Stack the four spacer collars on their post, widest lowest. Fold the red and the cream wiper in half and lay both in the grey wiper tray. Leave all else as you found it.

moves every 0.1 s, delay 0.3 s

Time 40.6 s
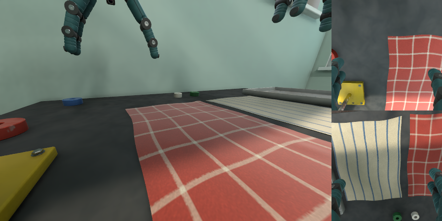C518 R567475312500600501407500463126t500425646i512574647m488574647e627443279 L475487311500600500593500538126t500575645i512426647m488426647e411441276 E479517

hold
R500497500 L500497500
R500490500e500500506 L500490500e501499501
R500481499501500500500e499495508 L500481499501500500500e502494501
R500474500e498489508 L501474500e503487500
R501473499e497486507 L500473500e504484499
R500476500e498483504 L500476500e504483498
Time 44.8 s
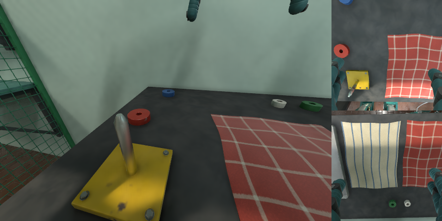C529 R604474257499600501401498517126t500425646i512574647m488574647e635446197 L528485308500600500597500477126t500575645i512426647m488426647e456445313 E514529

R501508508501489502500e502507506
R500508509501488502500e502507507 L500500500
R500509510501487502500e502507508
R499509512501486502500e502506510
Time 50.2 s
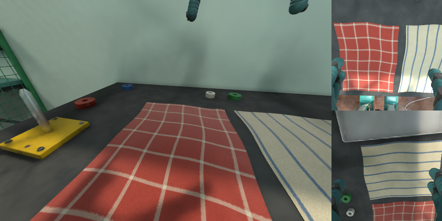C529 R592489290500600500477500403126t500425646i512574647m488574647e633446229 L528485308500600500597500477126t500575645i512426647m488426647e456445313 E514529

B496474501
B497478501
B497481501
B498485501
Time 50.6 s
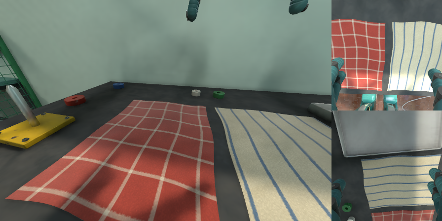C529 R592490290500600500477500403126t500425646i512574647m488574647e634446228 L528485308500600500597500477126t500575645i512426647m488426647e458445313 E514529

B498489500
B499493500
B500496500
hold
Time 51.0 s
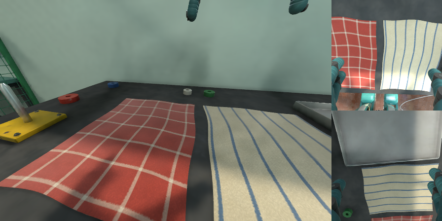C529 R592490290500600500477500403126t500425646i512574647m488574647e634446228 L528485308500600500597500477126t500575645i512426647m488426647e457445313 E514529

hold
hold
hold
hold
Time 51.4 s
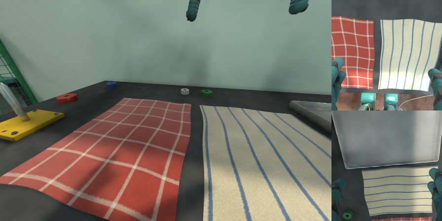C529 R592490290500600500477500403126t500425646i512574647m488574647e633446228 L528485308500600500597500477126t500575645i512426647m488426647e456445313 E514529

hold
Rt500506500i500494500m500494500 L491503503500496500500t500493500i500507500m500507500e490496501
Rt500512500i500488500m500488500 L479507506500492500500t500488500i500512500m500512500e476492502
Rt500511500i500489500m500489500 L466511511500486500500t500488500i500511500m500511500e464496503
Rt500510499i500490499m500490499 L456514514500482500500t500491500i500511500m500511500
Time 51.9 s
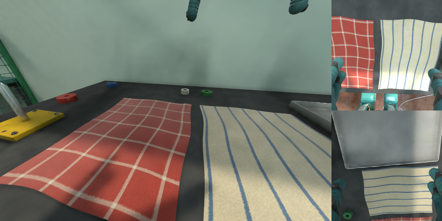C529 R592489290500600500477500403126t500425646i512574647m488574647e633446228 L528485308500600500597500477126t500575645i512426647m488426647e456445313 E514529

Rt500507500i500489500m500489500 L449517517500479500500t500493500i500511500m500511500
Rt500506500i500489500m500489500 L444519518499477500500t500495500i500511500m500511500
Rt500505500i500488500m500488500 L443518518500476500500t500495500i500511500m500511500
Rt500506500i500489500m500489500 L443518517500476500500t500494500i500510500m500510500
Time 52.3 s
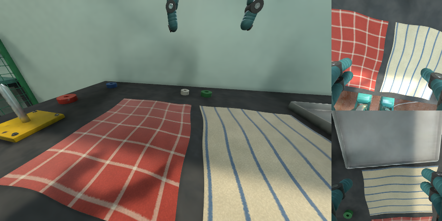C529 R592490290500600500477500403108t500436646i512562647m488562647e633446228 L518488311500600500600500492108t500563646i512438647m488438647e442445314 E514529

Rt500507500i500489500m500489500 L443519517500476501500t500492500i500504500m500504500
Rt500508500i500488500m500488500 L444519518499477501500t500492500i500504500m500504500
Rt500509500i500488500m500488500 L444518518499477500500t500492500e453503477
Rt500509500i500495500m500495500 L443518518500476500500t500497500i500506500m500506500
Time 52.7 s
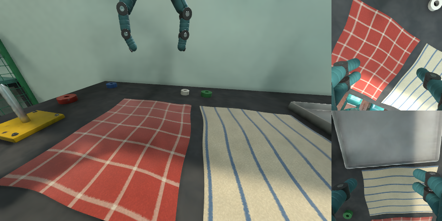C529 R592490290500600500477500403085t500445646i512547647m488547647e633447228 L491498319501600500595499530086t500556646i512452647m488452647e417450311 E514529

Rt500509500i500495500m500495500 L443519518500476501500t500500499i500501500m500501500
Rt500509500i500497500m500497500 L444518518500477501500t500498500
Rt500500499i500499500m500499500 L444519518500477500500t500492499i500506499m500506499
Rt500507499i500492499m500492499 L444518518501477500500t500498500i500499500m500499500
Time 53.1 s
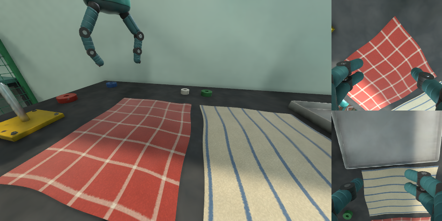C529 R592490290500600500477499403063t500455646i512535647m488535647e633447228 L466505326501600500579500561074t500547646i512456647m488456647e396451301 E514529

Rt500504500i500498500m500498500 L445518517500476501500i500499500m500499500
Rt500505500i500499500m500499500 L449517516500477501500t500502500
Rt500503500i500499500m500499500 L456517514500480500500
Ri500501500m500502500 L460517513500484500500
